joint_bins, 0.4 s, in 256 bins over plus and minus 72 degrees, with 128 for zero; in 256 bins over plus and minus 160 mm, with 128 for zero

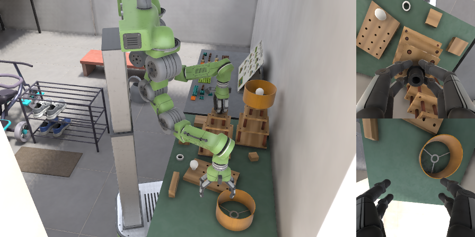R joints 62 -30 73 65 127 139 77, 251 -514 229, 0 0 -100, 98 -20 0, 104, tips 18 -60 147, 18 60 147, -18 60 146, -18 -60 147. L joints -32 -27 85 52 123 144 65, 409 -5 278, 0 0 -100, 0 100 0, 11, tips 20 13 145, 18 -14 145, -18 -14 146, -18 15 146. Torso joints 796. Base. Camera -65 -1324 1228, 15 79 -59, 98 -18 1

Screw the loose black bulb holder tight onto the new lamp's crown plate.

128 128 129 128 127 129 127 213 128 128 128 128 128 128 128 128 128 128 128 128 128 127 131 126 128 128 48 0 128 128 128 128 128 128 128 128 128 128 128 128 125 128 128 128
